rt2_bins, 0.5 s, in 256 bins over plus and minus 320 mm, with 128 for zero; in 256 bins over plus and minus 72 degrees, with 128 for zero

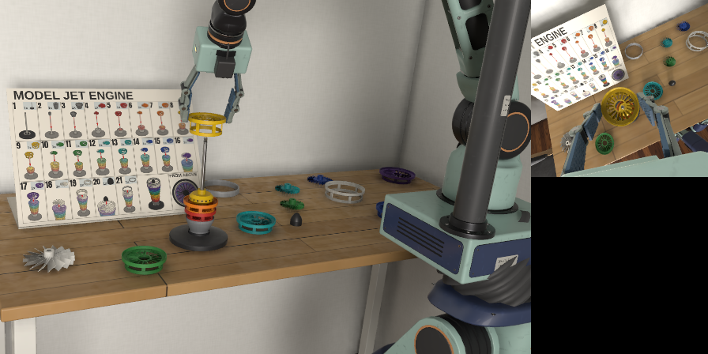R 374 413 1038, 49 -9 -86, -18 -98 0, 77. Base. Camera -768 911 1300, 83 -47 -30, -46 -88 10

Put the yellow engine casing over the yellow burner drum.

0 128 128 89 128 127 129 131 128 128 128
